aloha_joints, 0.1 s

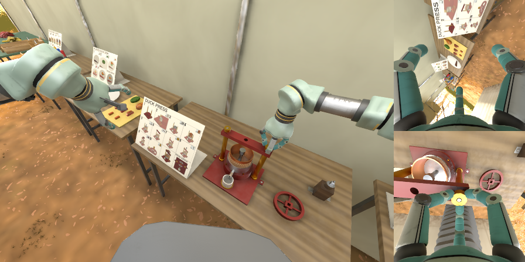R joints 94 41 -101 91 -117 97 -14, 542 -244 254, 0 0 -100, -82 -57 0, 25, tips 0 -20 146, 18 10 146, -17 11 146. L joints 107 66 -89 130 -151 109 -136, 509 342 442, 64 18 -74, -71 -22 -67, 130, tips 0 74 147, 63 -36 147, -63 -36 147. Torso joints 498. Base. Head 6 44. Camera 109 8 737, 72 7 -70, 10 -100 0
[1.867, 1.148, -1.561, 2.267, -2.628, 1.896, -2.370, 0.92, 0.000, 0.074, 0.147, 0.063, -0.036, 0.147, -0.063, -0.036, 0.147, 1.632, 0.716, -1.765, 1.590, -2.047, 1.695, -0.252, 0.18, 0.000, -0.020, 0.146, 0.018, 0.010, 0.146, -0.017, 0.011, 0.146, 0.498, 0.000, 0.000, 0.000, 0.099, 0.764]

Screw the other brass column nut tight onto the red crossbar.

[1.866, 1.149, -1.561, 2.266, -2.628, 1.895, -2.370, 0.92, 0.000, 0.074, 0.147, 0.063, -0.036, 0.147, -0.063, -0.037, 0.147, 1.588, 0.717, -1.692, 1.587, -2.106, 1.757, 0.333, 0.07, 0.000, -0.007, 0.140, 0.000, 0.001, 0.136, -0.001, -0.001, 0.137, 0.498, 0.000, 0.000, 0.000, 0.098, 0.764]
